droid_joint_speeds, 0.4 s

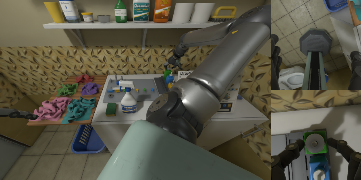R joints 37 132 -74 90 -36 13 -139, 189 -871 1007, 24 -44 -86, -87 -50 2, 41, tips 0 -30 145, 23 101 131, 0 28 146, -23 101 130. L joints 142 10 -117 96 -69 50 -98, 484 29 1132, 0 0 -100, 0 -100 0, 126, tips 0 76 145, 23 -74 147, 0 -74 147, -23 -74 147. Torso joints 676. Base. Head -61 42. Camera 93 -75 1409, 36 -64 -68, -87 -49 0

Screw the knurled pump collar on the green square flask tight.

[0.02, -0.01, -0.26, -0.26, 0.45, 0.62, -0.86, 0.68, 0.000, 0.000, 0.000, 0.000, 0.000, 0.000, 0.000, 0.000, 0.000, 0.000, 0.000, 0.000, 0.00, 0.00, 0.00, 0.00, 0.00, 0.00, 0.00, 0.00, 0.000, 0.000, 0.000, 0.000, 0.000, 0.000, 0.000, 0.000, 0.000, 0.000, 0.000, 0.000, 0.000, 0.000, 0.000, 0.000, 0.00, 0.00]
